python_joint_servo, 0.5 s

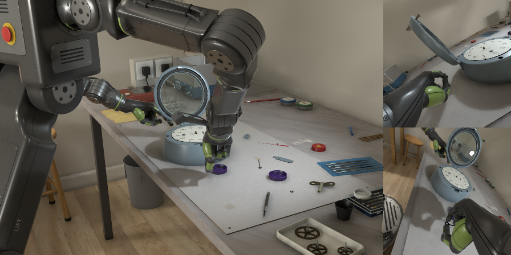R joints 6 83 -58 117 53 -13 10, 286 -301 30, -7 9 -99, 80 59 0, 1, tips 17 35 106, 18 57 108, 7 44 68, -9 41 61, -21 39 55. L joints 38 40 -80 98 2 -24 68, 449 42 26, 15 -34 -93, -83 47 -31, 0, tips 33 -78 94, 29 -110 122, 5 -40 64, -10 -38 59, -22 -37 54. Torso joints 470. Base. Camera -638 -989 554, 74 59 -33, 61 -79 -4
right.servo_j([0.106, 1.446, -1.007, 2.037, 0.926, -0.227, 0.182])
right.gripper.move(0.001)
right.move_thumb(0.017, 0.035, 0.106)
right.move_index(0.018, 0.057, 0.108)
right.move_middle(0.007, 0.044, 0.068)
right.move_ring(-0.009, 0.041, 0.061)
right.move_little(-0.021, 0.039, 0.055)
left.servo_j([0.658, 0.696, -1.403, 1.718, 0.030, -0.422, 1.188])
left.gripper.move(0.000)
left.move_thumb(0.033, -0.078, 0.094)
left.move_index(0.029, -0.110, 0.122)
left.move_middle(0.005, -0.040, 0.064)
left.move_ring(-0.010, -0.038, 0.059)
left.move_little(-0.022, -0.037, 0.054)
torso.move(0.470)
base.move(0.000, 0.000, 0.000)

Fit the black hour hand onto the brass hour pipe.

right.servo_j([0.126, 1.242, -0.809, 2.135, 0.639, -0.614, 0.586])
right.gripper.move(0.000)
right.move_thumb(0.017, 0.037, 0.105)
right.move_index(0.019, 0.055, 0.106)
right.move_middle(0.007, 0.044, 0.069)
right.move_ring(-0.010, 0.041, 0.061)
right.move_little(-0.021, 0.040, 0.055)
left.servo_j([0.658, 0.696, -1.402, 1.719, 0.029, -0.423, 1.188])
left.move_middle(0.005, -0.039, 0.065)
left.move_little(-0.022, -0.037, 0.055)
